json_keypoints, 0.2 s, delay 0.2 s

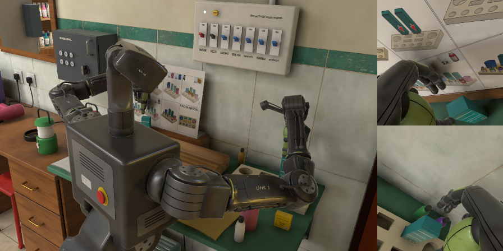R 632 -145 1036, -2 0 -100, 98 21 -2, 76, tips 15 1 125, 23 92 126, 6 92 125, -10 40 66, -21 39 59. L 467 509 1039, 0 0 -100, -77 -63 0, 46, tips 15 -16 124, 23 -77 125, 6 -78 125, -10 -40 66, -21 -39 60. Base. Camera -384 -651 1559, 65 66 -39, 72 -69 4
{"right": {"points": [634.5, -145.5, 1156.4, 585.2, -155.2, 1037.3, 679.4, -134.8, 1035.6], "thumb": [15.1, 1.1, 125.0], "index": [23.4, 92.4, 125.8], "middle": [5.9, 92.3, 125.3], "ring": [-9.7, 40.1, 65.7], "little": [-21.3, 39.1, 59.4]}, "left": {"points": [467.3, 509.5, 1158.5, 441.8, 488.4, 1038.5, 493.1, 530.5, 1038.5], "thumb": [15.0, -16.3, 124.0], "index": [23.5, -77.2, 125.4], "middle": [5.8, -78.1, 125.4], "ring": [-9.7, -39.9, 65.8], "little": [-21.5, -39.0, 60.1]}, "base": [0.0, 0.0, 0.000]}

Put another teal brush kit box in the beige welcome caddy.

{"right": {"points": [567.4, -161.0, 1171.1, 518.1, -178.7, 1051.6, 614.8, -144.9, 1050.6], "thumb": [15.3, -2.6, 124.7], "index": [23.2, 95.2, 125.5], "middle": [5.8, 95.4, 125.0], "ring": [-9.7, 40.3, 65.5], "little": [-21.0, 38.9, 60.0]}, "left": {"points": [466.9, 508.6, 1159.0, 441.4, 487.4, 1038.9, 493.0, 529.8, 1039.1], "thumb": [15.2, -16.2, 124.0], "ring": [-9.7, -39.9, 65.6], "little": [-21.2, -39.8, 59.7]}}
